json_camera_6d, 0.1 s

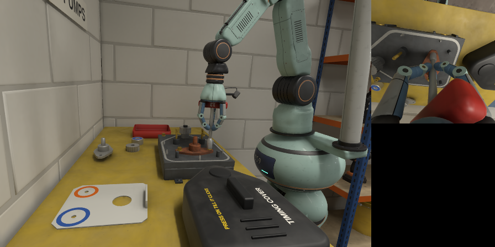R 90 10 734, -5 98 20, -19 19 -96, 6, tips 0 -11 146, 10 5 146, -10 5 145. Base. Camera 1161, 5 -98 -21
{"arm": {"position": [0.090, 0.010, 0.734], "rotation": [0.979, 0.092, -0.180, -0.195, 0.191, -0.962], "gripper": 0.006, "thumb": [0.000, -0.011, 0.146], "index": [0.010, 0.005, 0.146], "middle": [-0.010, 0.005, 0.145]}, "base": [0.000, 0.000, 0.000]}

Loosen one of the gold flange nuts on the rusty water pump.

{"arm": {"position": [0.088, 0.009, 0.734], "rotation": [0.959, -0.006, 0.284, 0.279, 0.210, -0.937], "gripper": 0.005, "thumb": [-0.003, 0.006, 0.135], "index": [-0.011, -0.008, 0.130], "middle": [0.010, -0.007, 0.131]}, "base": [0.000, 0.000, 0.000]}
